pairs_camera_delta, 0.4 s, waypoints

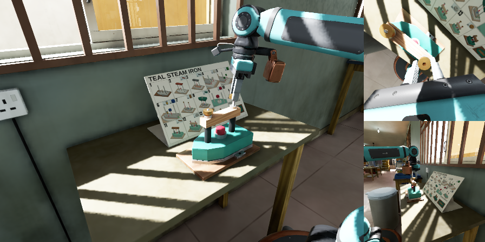R 179 -90 685, -9 89 45, 7 -45 89, 30. Camera 448, -5 -89 -44

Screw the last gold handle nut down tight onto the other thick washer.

position x=+1 y=+15 z=+7 grip=-30
